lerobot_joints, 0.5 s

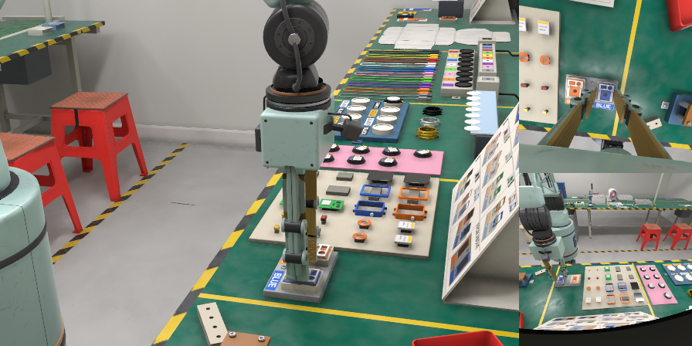R joints 80 34 135 0 11 10, 125 -529 860, 0 0 -100, -100 0 0, 47. Torso joints 113. Camera -788 -753 1371, 89 28 -37, 28 -96 -4
{"j1.pos": 79.9, "j2.pos": 34.4, "j3.pos": 134.7, "j4.pos": 0.4, "j5.pos": 10.8, "j6.pos": 9.6, "grip.pos": 26, "t1.pos": 112.7}

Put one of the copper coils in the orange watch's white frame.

{"j1.pos": 74.5, "j2.pos": 33.9, "j3.pos": 130.7, "j4.pos": 0.2, "j5.pos": 15.3, "j6.pos": 15.2, "grip.pos": 19, "t1.pos": 112.7}
